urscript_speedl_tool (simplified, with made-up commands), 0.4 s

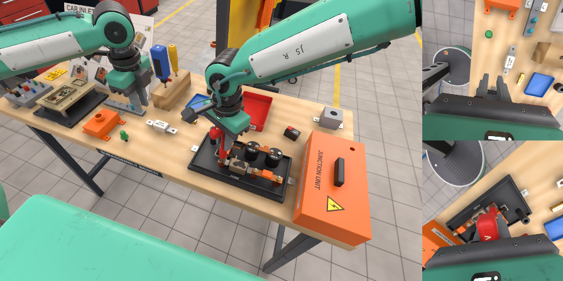R 34 425 345, 1 100 -1, -66 1 75, 21. L -195 377 441, 0 100 0, 38 0 92, 18. Base. Camera 546, 0 77 64, 100 0 0

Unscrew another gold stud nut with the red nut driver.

right: speedl(in_tool([0.003, 0.004, -0.001, 0.00, 0.00, -2.21]), a=5)
right: rq_move(255)
left: speedl(in_tool([0.000, 0.001, 0.000, 0.00, 0.00, 0.00]), a=5)
left: rq_move(212)
set_base([0.000, 0.000, 0.000])
